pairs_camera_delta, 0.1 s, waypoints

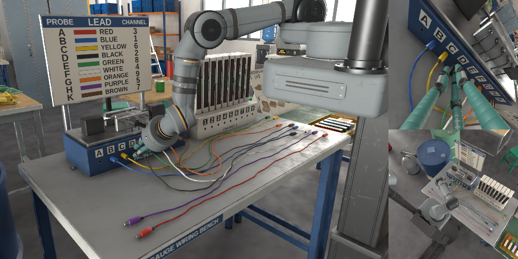R -193 75 1057, -53 37 76, -39 -90 16, 18. Base. Camera 480, 0 -94 -33

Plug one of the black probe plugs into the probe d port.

position x=-6 y=-2 z=+4 rotation rx=+0.1 ry=-0.8 rz=-0.1 grip=-17 | base forward=-1 left=+0 turn_left=+0.0
